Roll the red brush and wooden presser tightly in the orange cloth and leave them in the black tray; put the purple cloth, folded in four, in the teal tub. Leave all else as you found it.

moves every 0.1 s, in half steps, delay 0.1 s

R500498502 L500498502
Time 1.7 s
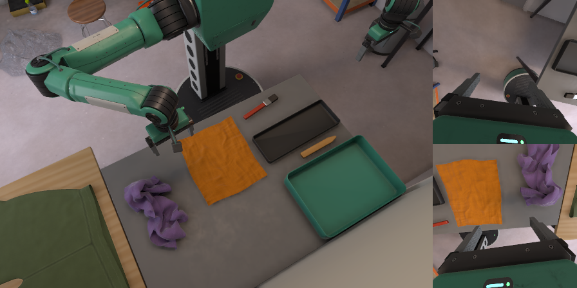C566 R466703343500600500417500445110e382665380 L642716440500600500416500445110e661674531

B500497500
B499489499
B497479497
B495469496
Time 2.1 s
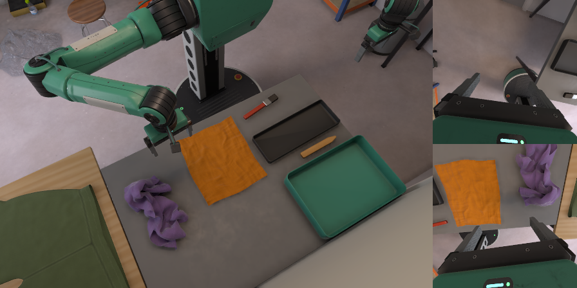C566 R463703341499600500416499445110e378665378 L638716438500600500416500446110e657674528

B494460495
B493452494
B492445493
B491440493
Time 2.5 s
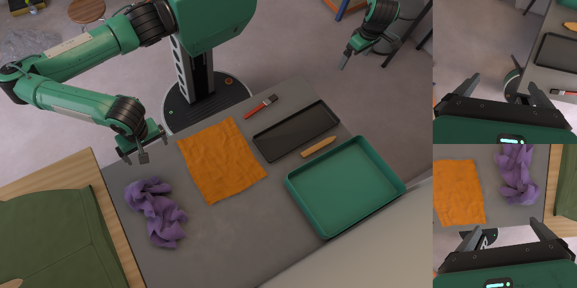C566 R444703334499600500416499446110e363665374 L621716428500600500415500447110e644674520

B491437493
B491435492
B490435492
B490438492
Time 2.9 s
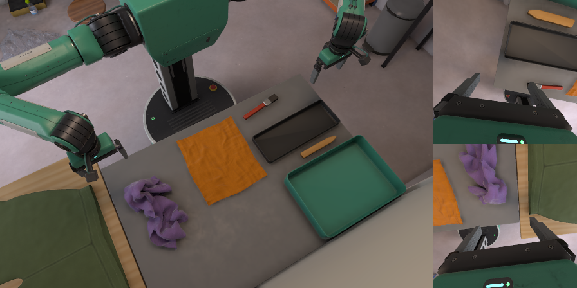C566 R413703323500600500414500448110e335665365 L593715413500600500414500449110e619674505

B491441492
B493445493
B494451494
B494460495
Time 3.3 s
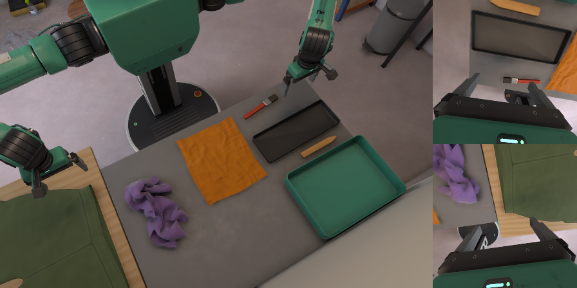C566 R383704313500600500413500450110e302665356 L565715399500600500413501451110e590674488

B495469496
B497478497
B498489498
hold
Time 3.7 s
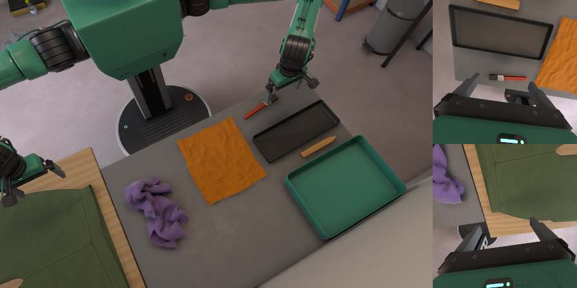C566 R372703310500600500413500451110e292665353 L555715394500600500412500452110e581674484

hold
hold
hold
hold
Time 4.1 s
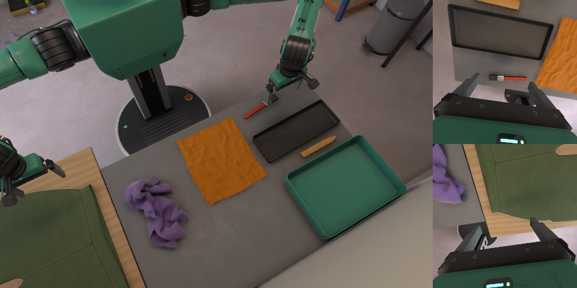C566 R373703310500600500413499451110e291665354 L555716394500600500412500452110e581674483

hold
hold
hold
E508500
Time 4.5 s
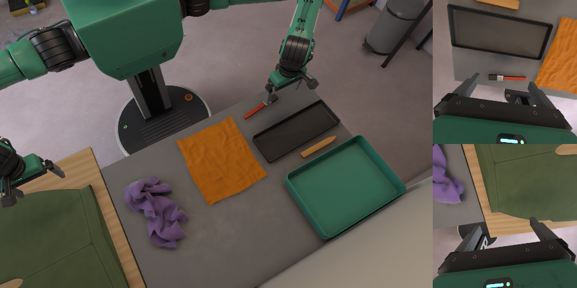C566 R372703310500600500413500451110e291665354 L555716394500600500412500452110e581674483

E532499
E564499
E592498
E604498
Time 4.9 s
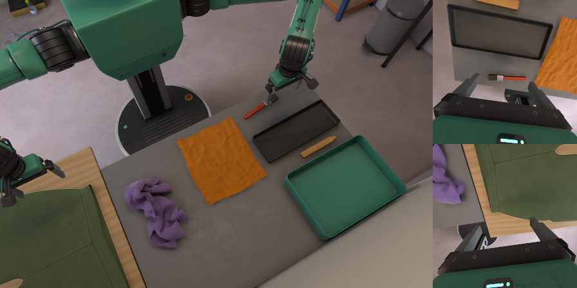C566 R372703310500600500413500451110e291665354 L555715394500600500412500452110e581674483

E595498
E568499
hold
hold
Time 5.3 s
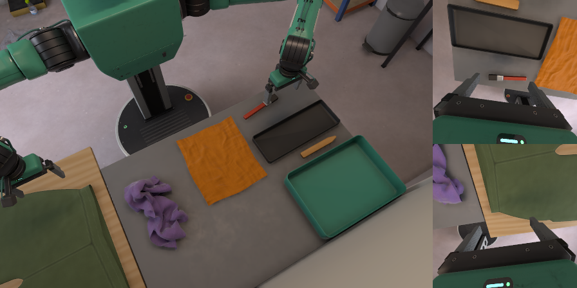C566 R372703310500600500413500451110e291665354 L555716394500600500412500452110e581674483

hold
hold
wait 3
R501498503
R507498504501500498500
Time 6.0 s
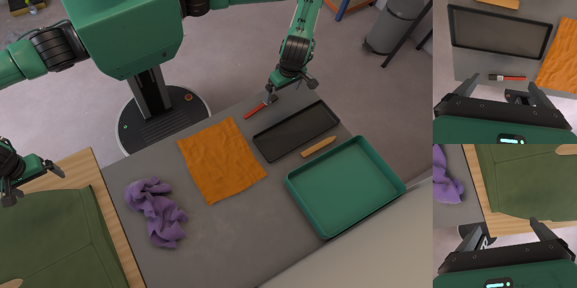C566 R372703310500600500413500451110e291665354 L555716394500600500412500452110e581674483

R519500507501502494500
R531500510502504489500
R543498515506506487500
R556496521509506482500
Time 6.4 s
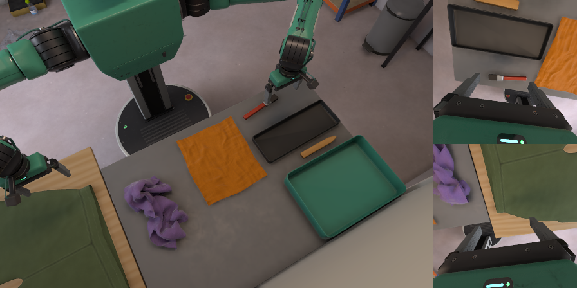C566 R378704312505600501412505453110e292664353 L555715394500600500412500452110e581674483

R567496528511508479500
R578494534513512475500
R589492539518516471500
R598488547524518470500
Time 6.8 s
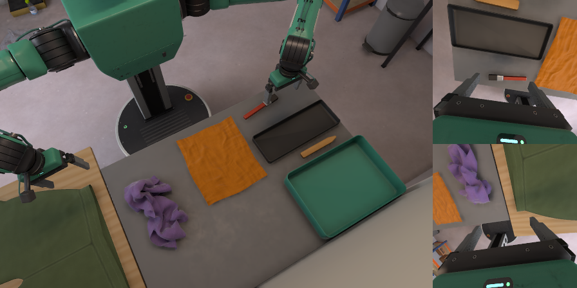C566 R397703319525596511411528464110e297660348 L555716394500600500412500452110e581674483

R605482554529520469500
R611474560536524468500
R616468563542528467500e535476470
R617462566550532470500e542478467
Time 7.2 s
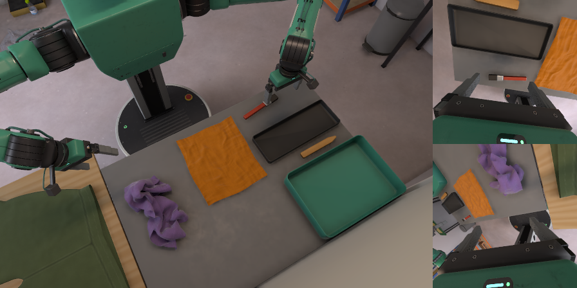C566 R418699330547584526415551486110e302658343 L555716394500600500412500452110e581674483

R617454569557536472500
R615450565563538475500
R614446559569540480500
R610444550578544485500
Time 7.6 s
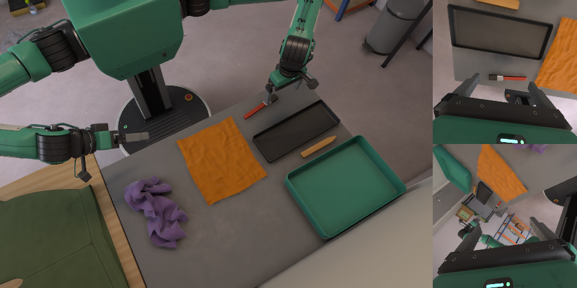C566 R444689344570558542429561534110e312654335 L555716394500600500412500452110e581674483

R605448540585546489500
R600456529589548494500
R593468518592548501500
R585484508595550507500
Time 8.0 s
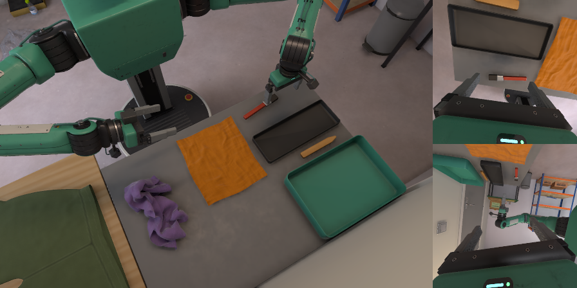C566 R470678353589523539457516589110e328656324 L555716394500600500412500452110e581674483

R578502499596550513500
R568520493595550517500
R555534480595554522500e566536473
R541542464595560526500e554532477
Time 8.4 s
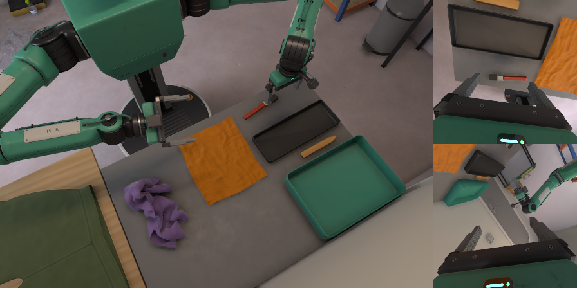C566 R486682350598516514497445583110e343661318 L555716394500600500412500452110e581674483

R524552454593562528500e550530484
R510562457590564530500e545530485
R496574469584562531500e541528488
R481582486578560534500e541524491
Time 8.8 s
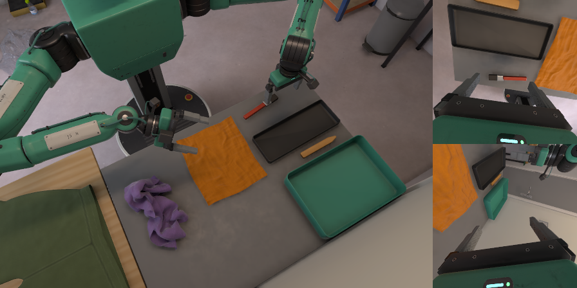C566 R489696341591539486541411520110e353667314 L555716394500600500412500452110e581674483

R469584500570558539500e540528489
R458582514564554540500e538526493
R449576525557552541500e536524495
R442566532547548541500e536526495
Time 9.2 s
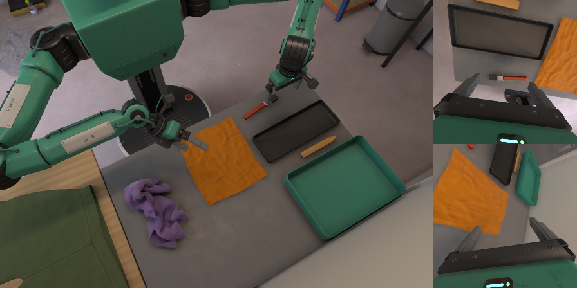C566 R481715344566572481560433456110e361673313 L555716394500600500412500452110e581674483

R438556539542542543500e534522495
R436546542535536543500e530524497
R438534542528532541500e532522499
R440526540523528538500e524520499
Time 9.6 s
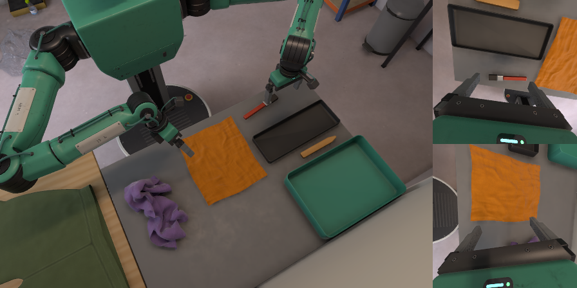C566 R469725352538592488559466426110e366677313 L555715394500600500412500452110e581674483

R444518536519524533500e519518500
R450508530514520530500e519514500
R455504526509516527500e519514500
R463500522508510521500e513512501
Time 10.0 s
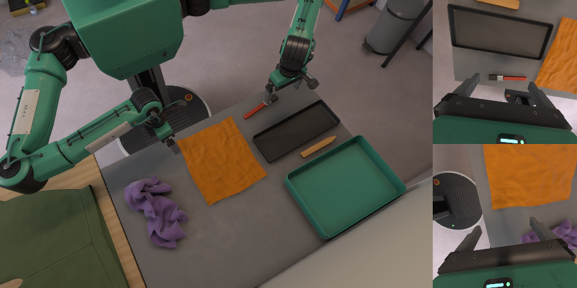C566 R457729359512599496549491414110e371681313 L555716394500600500412500452110e581674483

R471500517507508516500e511508502
R478500512504506512500e509506501
R489498507e508506503
R496498502501500503500
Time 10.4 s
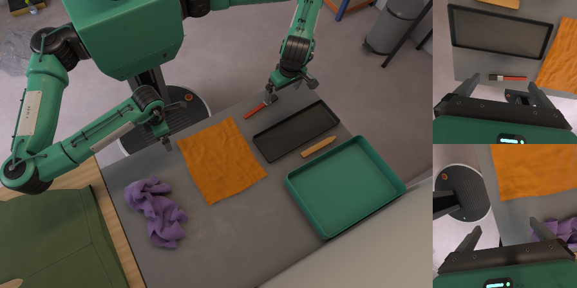C566 R452729362500600500545500411110e373683313 L555715394500600500412500452110e581674483

hold
R497500501
R497498501
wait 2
R497498501
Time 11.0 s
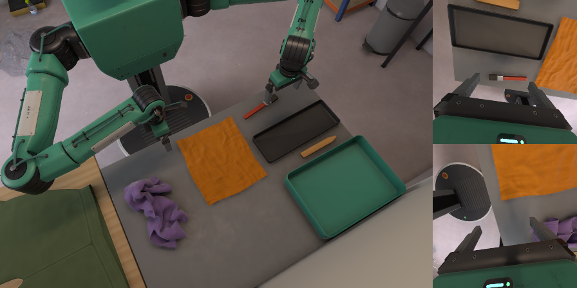C566 R452729362500600500545500411110e374683313 L555716394500600500412500452110e581674483

R494496501
hold
hold
hold
R497524501500500500460 L509502489500514500460
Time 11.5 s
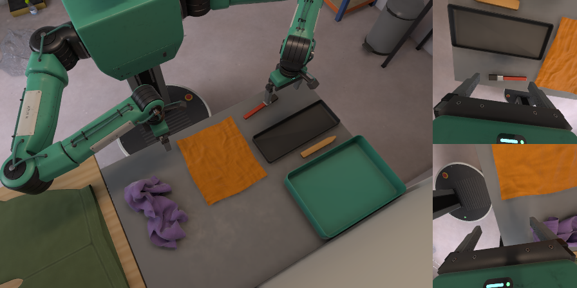C566 R451728362500600500545500411110e373683313 L555716394500600500412500452110e581674483

R497546501500502500460 L524506477501530503460
R498550499501502498460 L538512465502548504460
R499544502499500497460 L548516457501562506462
R499526502498500499469 L551518452500566504500
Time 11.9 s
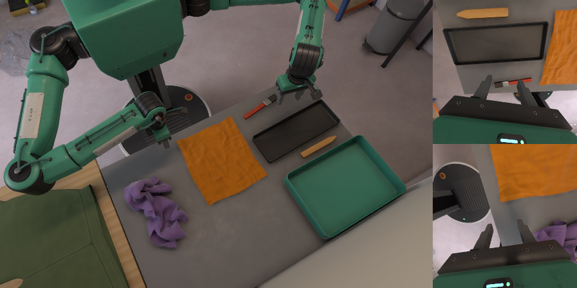C566 R451738362500600500544500410044e372688313 L562718388498600502402498478046e581675479

L555518450500568504500
R497498501 L555518450500570504500e499502441
L555518450501568503500
L555516450501568503500
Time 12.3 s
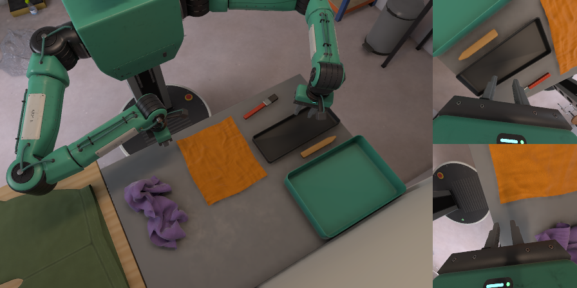C566 R452740362500600500544500410024e372690313 L575723377494600505405493530036e581676469

L555516450501570503500
L555518450500568504500
L553520453500564504500
L545526458501552503500e485504437
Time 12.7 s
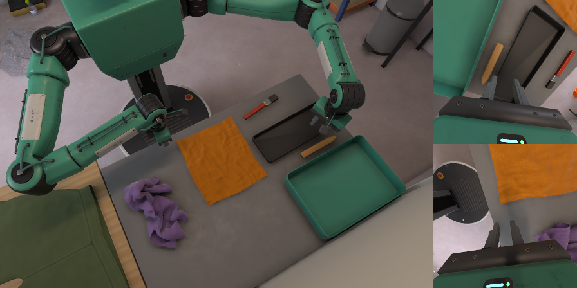C566 R451740362500600500544500410024e372690313 L587727365493599509433489573036e580678456

L536530466500538500500e486504447
L524528477498520499500
L512524489
L505512496
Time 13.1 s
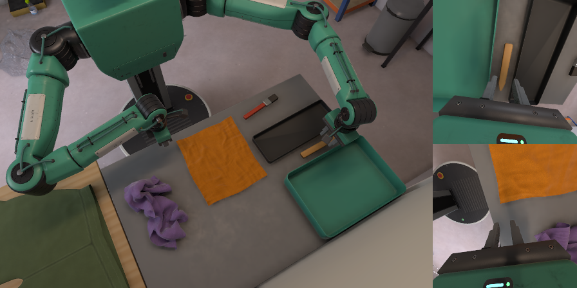C566 R451740362500600500544500410024e372690313 L595734359494599511452488587036e577679445

hold
L497496501501502498500
hold
L497498501500500500500
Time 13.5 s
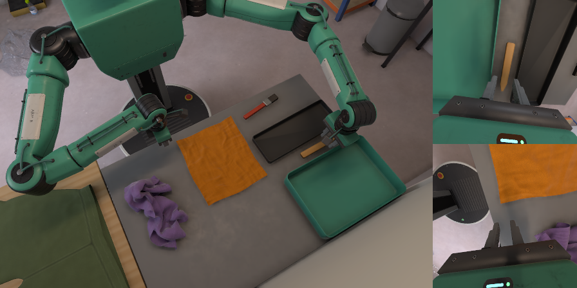C566 R451740362500600500544500410024e372690313 L595735358494599511453488587036e577680444

L497498501
hold
L494494501
hold
hold
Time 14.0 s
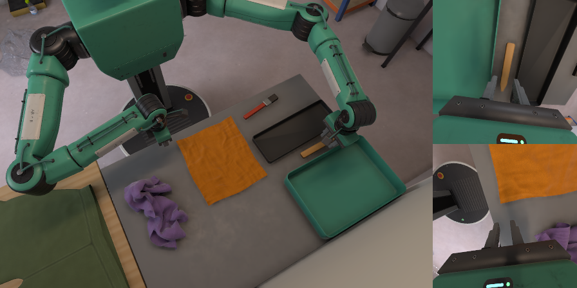C566 R451740362500600500544500410024e372690313 L595735358494599511453488587036e577680444

hold
L496508502
L494520506
L493538507500498500500
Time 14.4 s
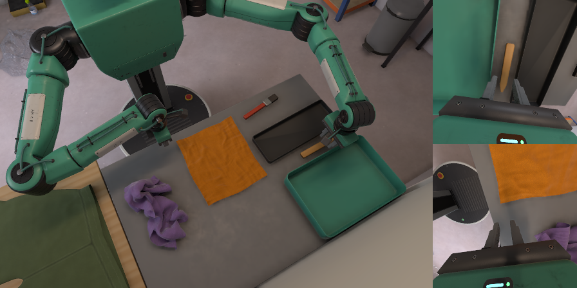C566 R451740362500600500544500410024e372690313 L594738359494599511453488587036e577681445

L493552507
L494552506
L496546507
L497530505
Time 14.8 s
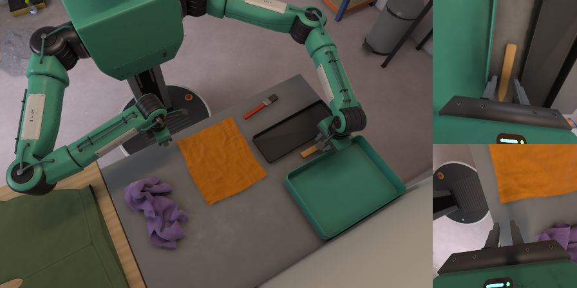C566 R451740362500600500544500410024e372690313 L593749360494599511452488587036e577686446

L495516504
hold
hold
hold
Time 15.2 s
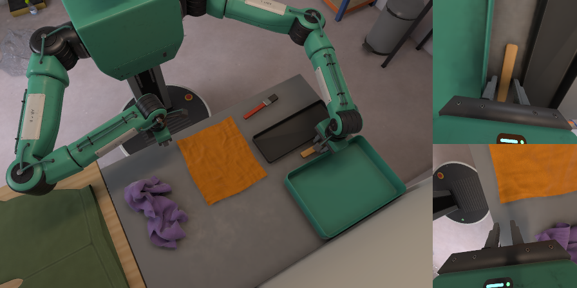C566 R451740362500600500544500410024e372690313 L593752360494599511452488587036e577687446

L499498502
L499502502
L497504501
L497502501
L497502501
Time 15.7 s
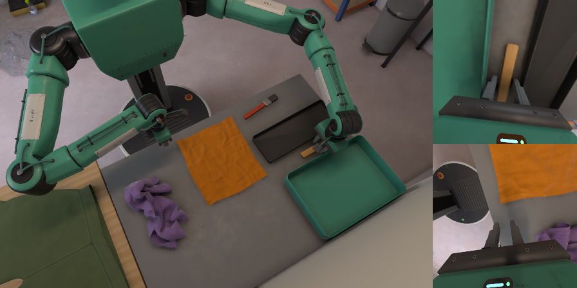C566 R451740362500600500544500410024e372690313 L593753360494599511452488587036e577688446

L496502502
L496502502500500500497
L499500502500500500497
L499498502500500500497
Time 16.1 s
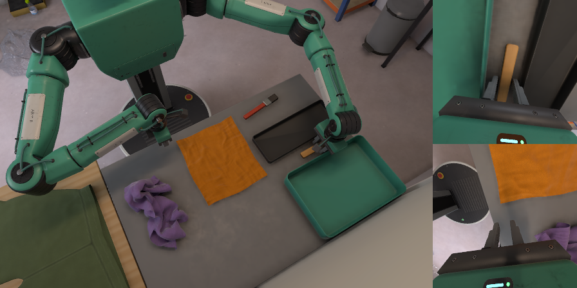C566 R451740362500600500544500410024e372690313 L593753361494599511452488587032e577688446

hold
L497498501500500500497
hold
L497498501500500500497
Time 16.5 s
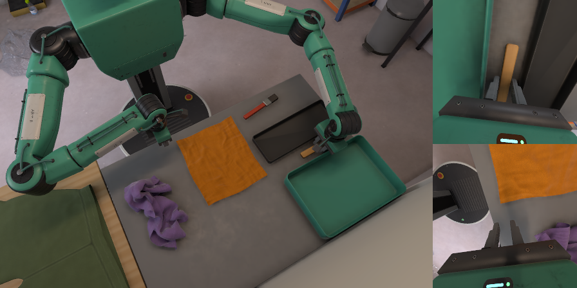C566 R451740362500600500544500410024e372690313 L593754361494599511452488587027e577688446

hold
L499500502500500500497
hold
L497502501500500500497
L497502501500500500497
L497502501500500500497
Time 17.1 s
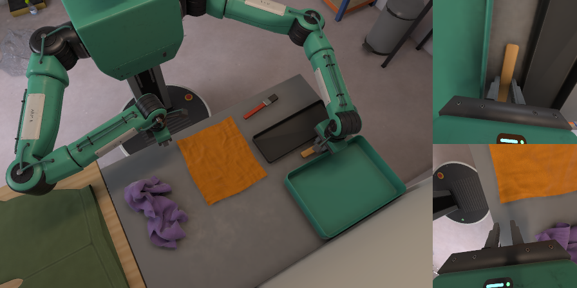C566 R451740363500600500544500410024e372690313 L593754361494599510452488587023e576688446

L497504501500500500497
L497504501500500500497
L499504502500500500497
L499504502501500498497
L499504502501500498497
L497504501500500500500
L498490499
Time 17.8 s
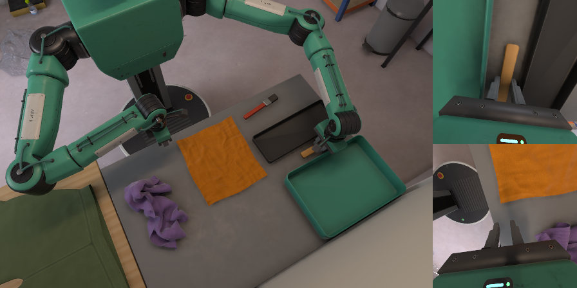C566 R451740362500600500544500410024e372690313 L593754361494599511452488587023e576688446

L498476499
L489458498500500500497
L469448500498500499497
L441454501
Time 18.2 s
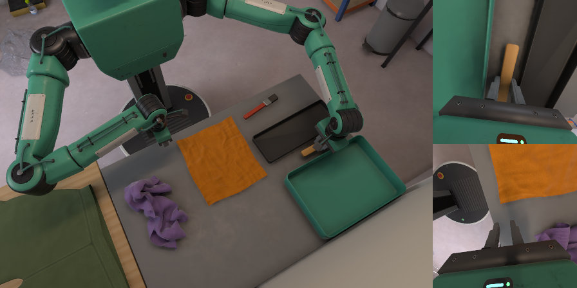C566 R451740362500600500544500410024e372690313 L590746360495599510452488587023e577686447

L411474499498502499500
L389490497497502498500e501500503
L377496496e499500494
L373496496496502500500
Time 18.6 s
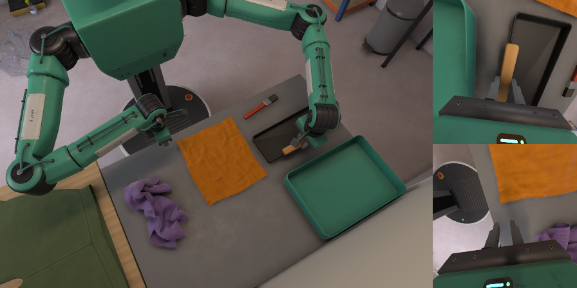C566 R451740362500600500544500410024e372690313 L571743360496600508453491588023e578685449

L372498493496502500500
L374500494496502500500
L374500494497502498500
L376498495497502498500e483506452
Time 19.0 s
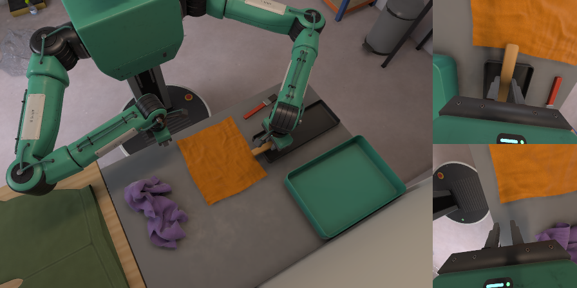C566 R451740362500600500544500410024e372690313 L540743358498600504454495589023e576688443

L373498496496502500500e478504444
L376500495496502500497e473512438
L377500496497502498500e469512433
L391508498e468512438
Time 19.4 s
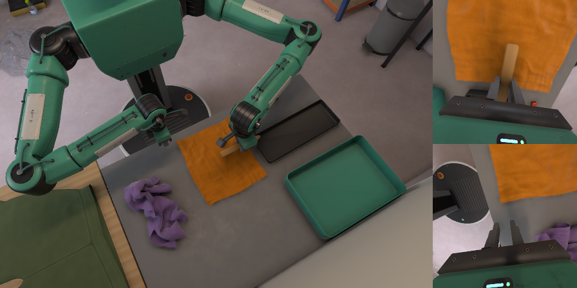C566 R451740362500600500544500410024e372690313 L512743357500600502455499589023e570689430

L412520497497500501497
L442532499497500501497
L469538500
L486534500
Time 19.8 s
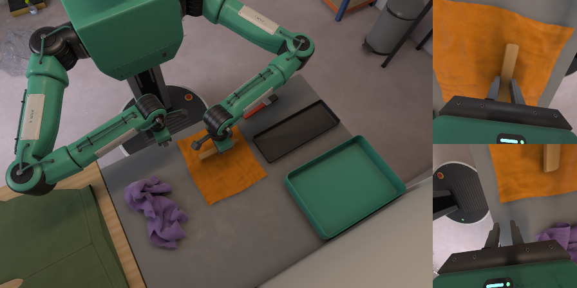C566 R451740362500600500544500410024e372690313 L499748357500600500455500589023e566692423

L494522501
L499510502
L499502502500500500497
L499500502500500500497
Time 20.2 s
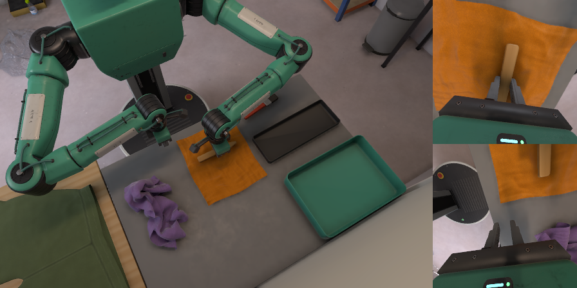C566 R451740362500600500544500410024e372690313 L498753357500600500455500589023e565696422

L500498500500500500497
L502498501500500500497
L499498502500500500513
L499498502
hold
